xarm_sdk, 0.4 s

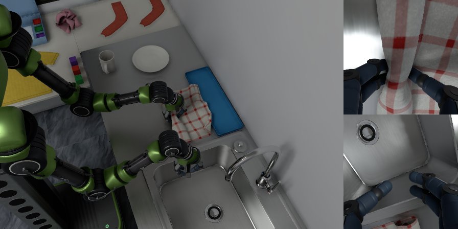R 582 -271 91, 0 0 -100, -96 29 0, 25, tips 0 -21 145, 12 21 147, -12 20 147. L 638 37 15, 0 0 -100, 100 0 0, 17, tips 0 16 142, 12 -17 144, -12 -17 145. Base. Camera 335 -793 1334, 18 53 -83, 94 -34 -1
right.set_servo_cartesian([582.3, -271.5, 91.3, 179.8, 0.1, -106.9])
right.set_gripper_position(167)
right.move_thumb(0.0, -21.4, 145.4)
right.move_index(11.5, 20.5, 146.8)
right.move_middle(-11.5, 20.4, 146.7)
left.set_servo_cartesian([637.8, 37.0, 15.2, 180.0, 0.0, 89.9])
left.set_gripper_position(112)
left.move_thumb(0.0, 16.4, 142.2)
left.move_index(11.5, -17.3, 144.4)
left.move_middle(-11.5, -17.4, 144.6)
base.move(0.0, 0.0, 0.0)

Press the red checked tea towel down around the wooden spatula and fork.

right.set_servo_cartesian([582.3, -271.5, 91.4, 179.8, 0.1, -106.9])
right.set_gripper_position(168)
right.move_thumb(0.0, -21.9, 145.8)
right.move_index(11.5, 20.4, 146.8)
right.move_middle(-11.5, 20.9, 146.5)
left.set_servo_cartesian([637.3, 37.1, 20.1, 180.0, 0.0, 89.9])
left.set_gripper_position(11)
left.move_thumb(0.0, -1.6, 135.2)
left.move_index(11.5, -1.4, 139.4)
left.move_middle(-11.5, -1.7, 139.5)
base.move(0.0, -0.1, 0.0)
